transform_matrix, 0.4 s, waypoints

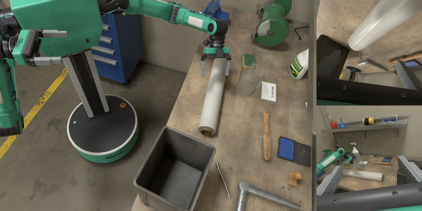R 455 -27 551, 33 94 -7, 95 -32 3, 110. L 502 578 201, 59 -25 -77, 27 96 -11, 110. Camera 1084 18 1046, -51 23 -83, 41 91 0
right matrix: -0.002 0.946 0.325 0.455 0.077 -0.324 0.943 -0.027 0.997 0.028 -0.072 0.551; gripper: 0.110
left matrix: -0.761 0.267 0.591 0.502 0.139 0.957 -0.254 0.578 -0.634 -0.111 -0.765 0.201; gripper: 0.110

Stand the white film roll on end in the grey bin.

right matrix: -0.003 0.945 0.326 0.455 0.077 -0.325 0.943 -0.027 0.997 0.028 -0.071 0.551
left matrix: -0.583 0.605 0.543 0.468 0.614 0.765 -0.193 0.608 -0.532 0.221 -0.817 0.153
